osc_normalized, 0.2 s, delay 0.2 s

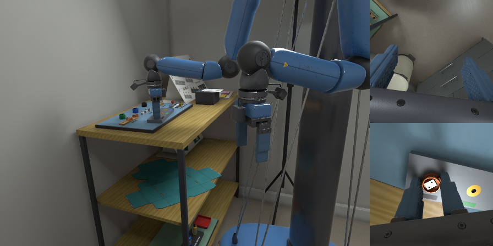R 456 -333 905, 0 0 -100, -3 -100 0, 28. L 288 215 939, 0 0 -100, 0 100 0, 94. Base. Camera 578 749 1200, -21 -93 -30, -97 24 -5

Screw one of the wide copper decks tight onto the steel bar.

[0.000, 0.000, 0.000, -0.001, 0.004, 0.625, 0.50, 0.000, 0.000, 0.000, 0.000, 0.000, 0.000, -1.00, 0.000, 0.000, 0.000]
